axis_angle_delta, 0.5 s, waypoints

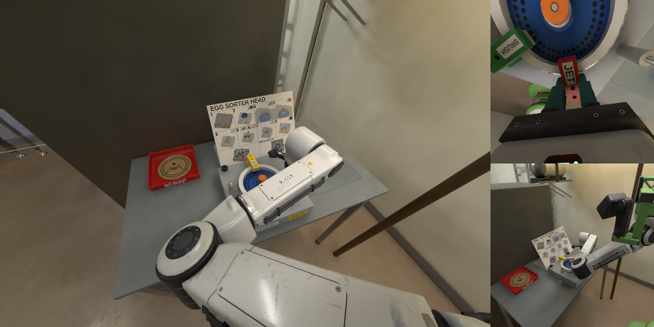R 699 -140 938, -1 0 -100, 40 -92 0, 27. Base. Camera 509 154 1444, 57 -35 -75, -52 -85 0

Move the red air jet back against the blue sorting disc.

position: 0.0 0.0 -0.8; rotation: -0.72 -0.68 0.10 0.2; gripper: 4.2
base: 0.0 0.0 0.0
